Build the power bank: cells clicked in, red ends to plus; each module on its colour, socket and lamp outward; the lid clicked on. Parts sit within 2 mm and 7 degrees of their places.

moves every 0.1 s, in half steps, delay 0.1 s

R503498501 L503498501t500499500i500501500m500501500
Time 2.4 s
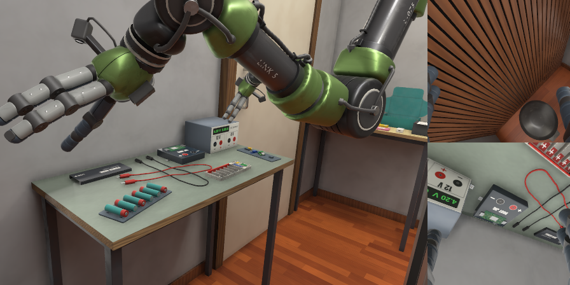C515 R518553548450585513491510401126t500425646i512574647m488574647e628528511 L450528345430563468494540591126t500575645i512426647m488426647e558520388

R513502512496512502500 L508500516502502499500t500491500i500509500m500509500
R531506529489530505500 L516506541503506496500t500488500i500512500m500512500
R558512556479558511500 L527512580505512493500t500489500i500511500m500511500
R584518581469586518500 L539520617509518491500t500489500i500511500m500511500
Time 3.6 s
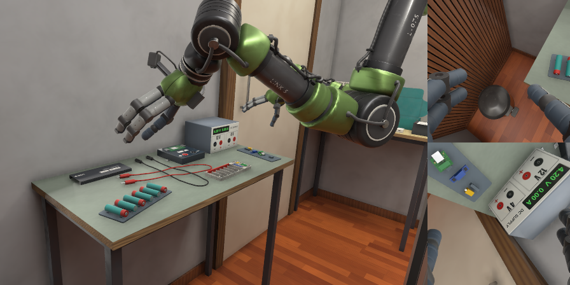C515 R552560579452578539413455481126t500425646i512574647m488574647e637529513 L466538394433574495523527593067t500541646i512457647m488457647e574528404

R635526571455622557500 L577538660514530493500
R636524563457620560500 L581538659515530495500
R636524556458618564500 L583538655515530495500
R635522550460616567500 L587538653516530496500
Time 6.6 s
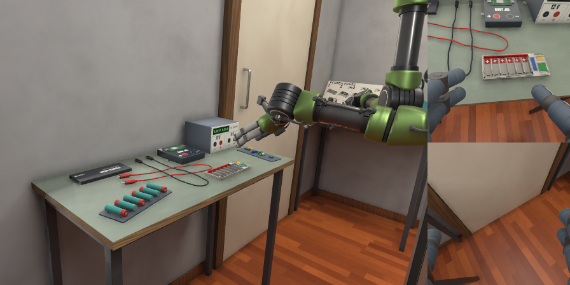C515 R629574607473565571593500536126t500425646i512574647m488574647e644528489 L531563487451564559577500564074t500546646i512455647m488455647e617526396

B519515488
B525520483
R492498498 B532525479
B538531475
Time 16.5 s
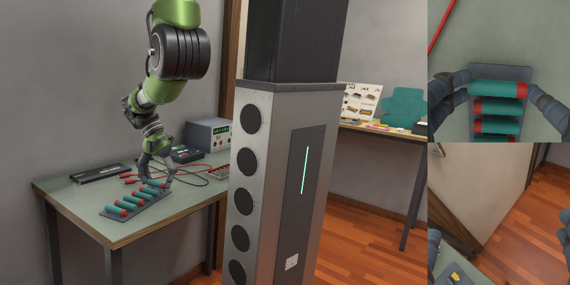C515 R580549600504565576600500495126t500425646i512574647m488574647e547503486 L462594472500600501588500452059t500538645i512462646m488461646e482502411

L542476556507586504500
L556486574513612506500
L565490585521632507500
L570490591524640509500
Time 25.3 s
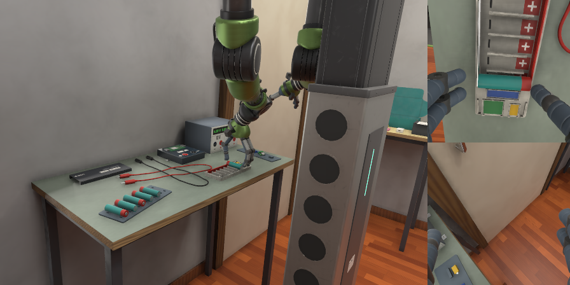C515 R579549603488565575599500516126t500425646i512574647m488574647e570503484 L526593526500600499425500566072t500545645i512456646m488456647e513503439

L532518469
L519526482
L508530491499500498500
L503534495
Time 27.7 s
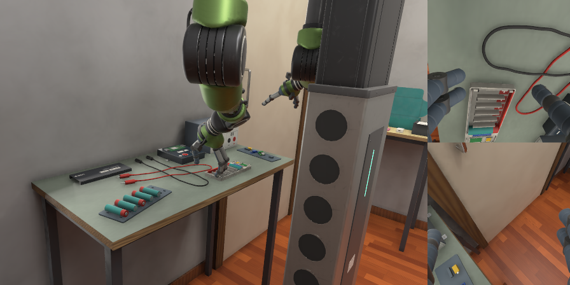C515 R579549603488564576599500516126t500425646i512574647m488574647e570503484 L500589495498595530418481554074t500546646i512455646m488455647e500501390

L375504408464488500500
L372504408459488494500
L369500408460488489500
L380498414467490488500
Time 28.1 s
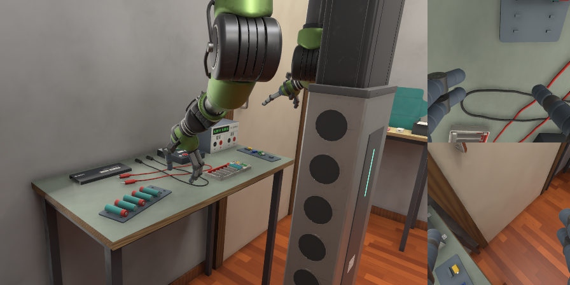C515 R579549603488564576599500516126t500425646i512574647m488574647e570503484 L477589478494599516415487550074t500546646i512455646m488455647e513499384

L398496428477492490500
L426498446488494494500
L457498468493496498500
hold
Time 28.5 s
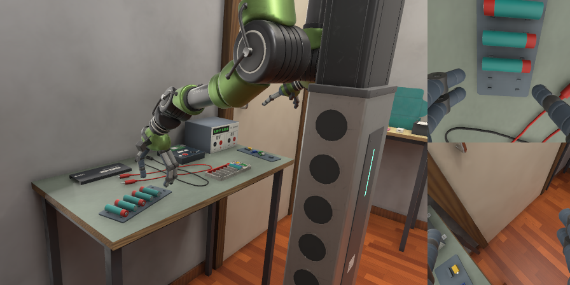C515 R579549603488565575599500516126t500425646i512574647m488574647e570503484 L462589466500600502412499547074t500546646i512455646m488455647e524500393

hold
hold
hold
hold
hold
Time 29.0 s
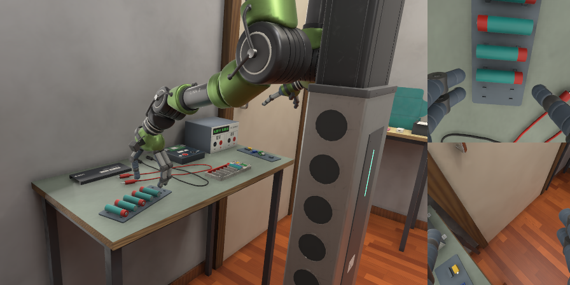C515 R579549603488565575599500516126t500425646i512574647m488574647e570503484 L458589463500600500411500546074t500546646i512455646m488455647e525500395

hold
L501502502
hold
hold
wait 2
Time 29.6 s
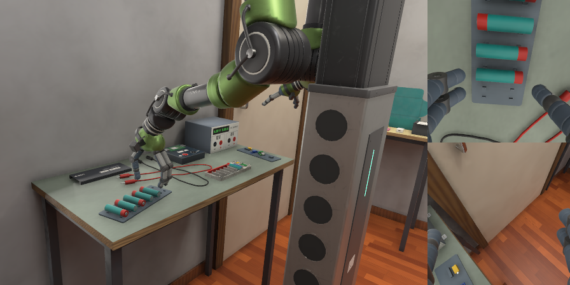C515 R579549603488565575599500516126t500425646i512574647m488574647e570503484 L458589464500600500411500546074t500546646i512455646m488455647e525500395

L500518500
L499538498
L499548498500498500500
L499544498
L500528500
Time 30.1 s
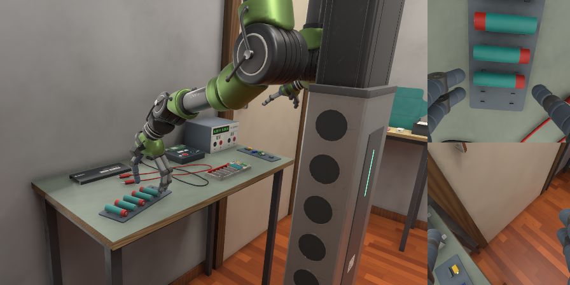C515 R579549603488565575599500516126t500425646i512574647m488574647e570503484 L458593464500600500411500546074t500546646i512455646m488455647e523501396

hold
hold
hold
L502500499
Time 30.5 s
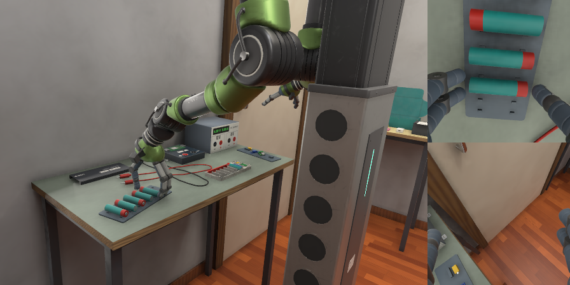C515 R579549603488565575599500516126t500425646i512574647m488574647e570503484 L458597464500600500411500545074t500546646i512455646m488455647e522501397

hold
Lt500496500i500504500m500504500
Lt500495500i500505500m500505500
Lt500495500i500505500
Lt500495500i500505500m500505500
Lt500495500i500505500m500505500
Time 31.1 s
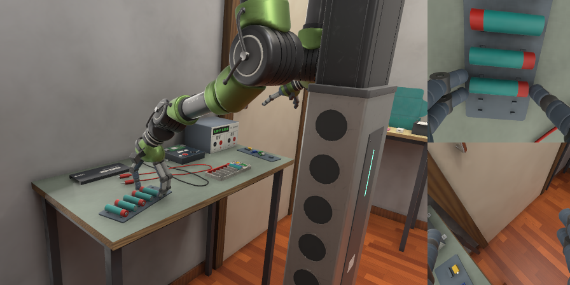C515 R579549603488565575599500516126t500425646i512574647m488574647e570503484 L458597464500600500411500545066t500542646i512459646m488459647e522501397

Lt500499500i500501500m500501500
Lt500496500i500502500m500502500
Lt500493499i500505500m500505499
Lt500491499i500507500m500507499
hold
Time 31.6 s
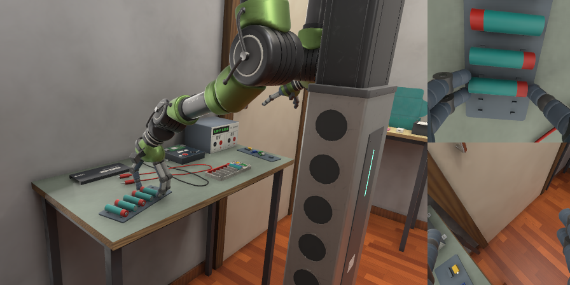C515 R579549603488565575599500516126t500425646i512574647m488574647e570503484 L458597464500600500411500545060t500539645i512462647m488461647e522501397

Lt500491499i500508499m500508499
hold
hold
L501476502
L508456507503502500500
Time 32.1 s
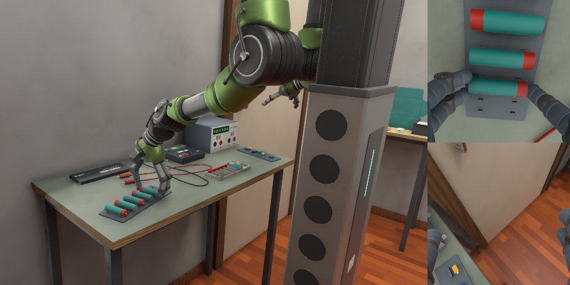C515 R579549603488565575599500516126t500425646i512574647m488574647e570503484 L458597464500600500411500545060t500539645i512462647m488462647e522501397

L531452526505504503500
L557466549508506507500
L581482569515508509500
L592490583522510511500
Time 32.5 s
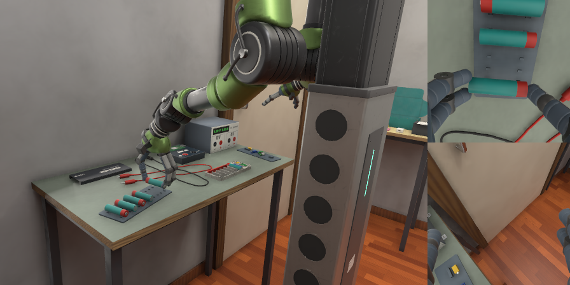C515 R579549603488565575599500516126t500425646i512574647m488574647e570503484 L463591468498600502412497547060t500539645i512462647m488462647e522500393

L604494591529512510500
L613496599532512508500
L617496604530514502500
L618498605522514498500
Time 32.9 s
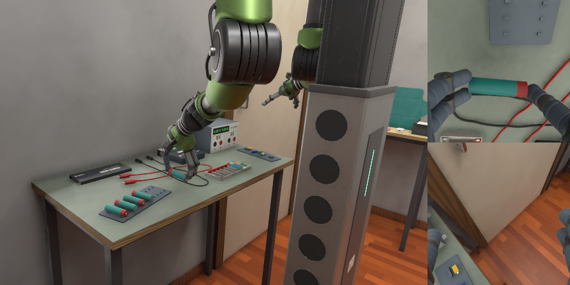C515 R579549603488565575599500516126t500425646i512574647m488574647e570503484 L479590483493598516415485551060t500539645i512462647m488462647e511500388

L614500603508512494500
L609502600495512491500
L609504600481512489500
L611504603471512493500
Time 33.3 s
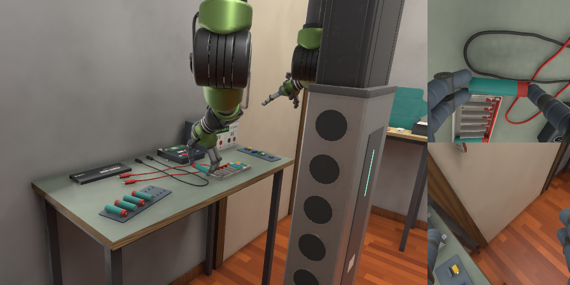C515 R579549603488565575599500516126t500425646i512574647m488574647e570503484 L496590500496598521419485556060t500539645i512462647m488462647e503503398

L612504605467512494500
L610504602469512497500
L595502586476510499500
L573500565484508500500
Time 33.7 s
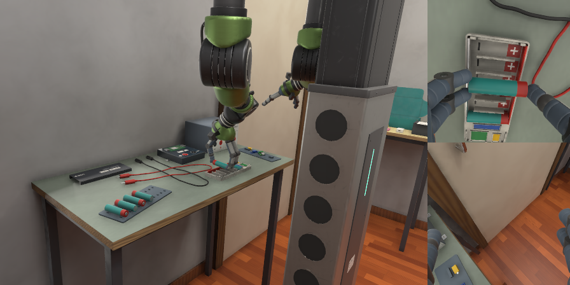C515 R579549603488565575599500516126t500425646i512574647m488574647e570503484 L513592516500600505422497563060t500539645i512462647m488462647e506505421

L546500538
hold
hold
hold
